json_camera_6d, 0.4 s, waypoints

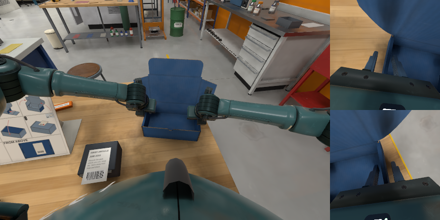R 152 36 618, 8 23 97, 99 5 -9, 35. L -92 3 621, 0 24 97, 99 11 -2, 40. Base. Head 4 47. Camera 530, 0 -68 -73
{"right": {"position": [0.152, 0.036, 0.618], "rotation": [0.070, -0.971, 0.229, 0.994, 0.049, -0.095], "gripper": 0.035}, "left": {"position": [-0.092, 0.003, 0.621], "rotation": [0.109, -0.964, 0.243, 0.994, 0.107, -0.022], "gripper": 0.040}, "base": [0.000, 0.000, 0.000], "head": [0.070, 0.819]}

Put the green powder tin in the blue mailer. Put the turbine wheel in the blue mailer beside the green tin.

{"right": {"position": [0.141, 0.018, 0.549], "rotation": [0.069, -0.971, 0.228, 0.994, 0.048, -0.096], "gripper": 0.052}, "left": {"position": [-0.160, -0.006, 0.595], "rotation": [-0.038, -0.948, 0.315, 0.998, -0.019, 0.061], "gripper": 0.050}, "base": [0.000, 0.000, 0.000], "head": [0.069, 0.818]}
